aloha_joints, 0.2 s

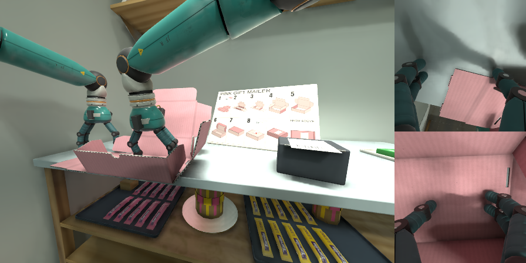R joints 134 -1 -96 52 -80 76 -11, 496 221 821, 21 -3 -98, 2 -100 3, 77, tips 0 -47 145, 12 47 147, -12 47 146. L joints 107 85 -89 69 -76 79 -68, 567 498 825, -1 1 -100, 27 -96 -1, 108, tips 0 62 147, 12 -63 148, -12 -62 148. Torso joints 365. Base. Head 14 8. Camera 181 21 947, 96 24 -14, 24 -97 0
[1.869, 1.489, -1.554, 1.199, -1.321, 1.387, -1.192, 0.85, 0.000, 0.062, 0.147, 0.012, -0.063, 0.148, -0.012, -0.062, 0.148, 2.339, -0.016, -1.676, 0.905, -1.392, 1.318, -0.196, 0.61, 0.000, -0.047, 0.145, 0.012, 0.047, 0.147, -0.012, 0.047, 0.146, 0.365, 0.000, 0.000, 0.000, 0.244, 0.140]

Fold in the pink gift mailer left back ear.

[1.878, 1.669, -1.537, 1.532, -1.421, 1.251, -1.023, 0.97, 0.000, 0.072, 0.144, 0.012, -0.068, 0.147, -0.012, -0.068, 0.147, 2.312, -0.049, -1.700, 0.865, -1.399, 1.317, -0.208, 0.69, 0.000, -0.054, 0.146, 0.012, 0.047, 0.147, -0.012, 0.052, 0.147, 0.364, 0.000, 0.000, 0.000, 0.244, 0.140]
